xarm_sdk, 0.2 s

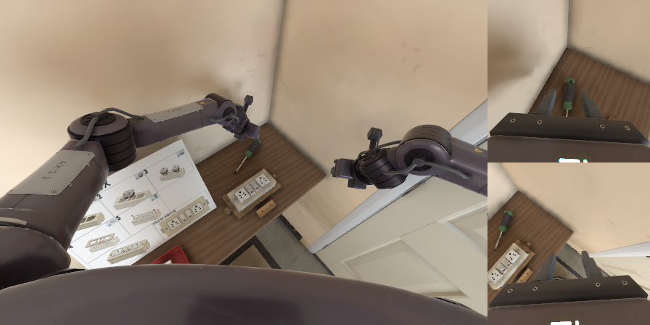R 469 -274 225, 48 -6 -88, -10 -99 1, 50. L 686 16 133, 49 -24 -84, -44 -90 0, 50. Base. Head 4 57. Camera 127 3 771, 55 4 -84, 7 -100 0
right.set_servo_cartesian([469.2, -273.7, 224.7, 179.4, -28.8, -5.5])
right.set_gripper_position(384)
left.set_servo_cartesian([685.6, 16.1, 132.7, -179.8, -33.2, -26.4])
left.set_gripper_position(384)
base.move(0.0, 0.0, 0.0)
head.move(4.0, 56.6)

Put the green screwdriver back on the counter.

left.set_servo_cartesian([692.3, 13.2, 158.6, -179.9, -33.1, -26.4])
